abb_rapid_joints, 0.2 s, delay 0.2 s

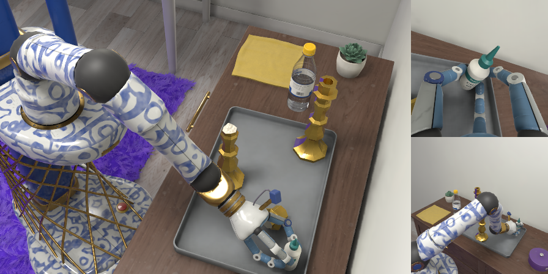R joints 7 57 22 102 11 -45 67, 754 94 853, 90 7 -42, 7 -100 -2, 35, tips 0 -35 148, 19 10 147, -18 11 147. Torso joints 520. Base. Camera 939 -371 1835, -42 47 -77, 74 67 0
MoveAbsJ [7.5,56.7,21.9,102.3,11.1,-44.7,66.6], vmax, fine, tool0;
g_MoveTo 35.3;
Set_thumb [0.0,-35.0,148.3];
Set_index [18.6,10.2,146.7];
Set_middle [-17.6,10.8,147.2];
Set_torso [520.2];
Set_base [0.0,0.0,0.0];

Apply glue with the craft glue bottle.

MoveAbsJ [7.3,56.9,21.8,102.2,11.2,-44.5,66.4], vmax, fine, tool0;
g_MoveTo 39.8;
Set_thumb [0.0,-37.8,148.4];
Set_index [21.2,11.8,147.0];
Set_middle [-19.0,11.5,147.5];
Set_base [0.1,-0.1,0.0];
